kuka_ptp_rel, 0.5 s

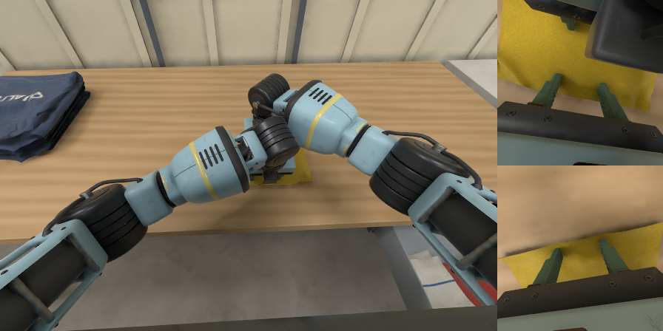R joints 95 7 -71 56 -120 87 44, 635 -72 835, 11 -1 -99, 0 -100 1, 62. L joints 85 -2 -71 77 37 -93 68, 546 -67 837, 34 0 -94, 0 -100 0, 62. Torso joints 421. Base. Head -3 50. Camera 181 -4 1324, 64 -3 -77, -5 -100 0

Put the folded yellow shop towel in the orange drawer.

R: PTP_REL {A1 0.02, A2 0.16, A3 -0.02, A4 0.41, A5 -0.06, A6 0.09, A7 0.21}
R: GRIP(54.6)
L: PTP_REL {A1 0.12, A2 -0.09, A3 0.12, A4 -0.04, A5 0.16, A6 -0.26, A7 -0.03}
L: GRIP(54.0)
